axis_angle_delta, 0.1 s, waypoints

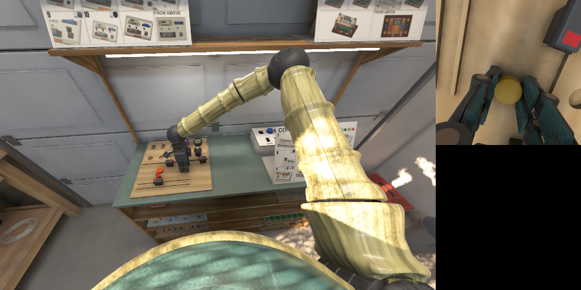R 654 81 872, -1 1 -100, 100 -7 -1, 33. Base. Head -10 44. Camera 131 -14 1520, 71 -12 -69, -17 -98 0

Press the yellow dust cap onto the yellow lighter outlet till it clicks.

position: 0.0 -0.1 0.6; rotation: 0.10 0.99 0.05 0.2; gripper: 2.3
base: 0.0 0.0 0.0
head: 0.5 0.0
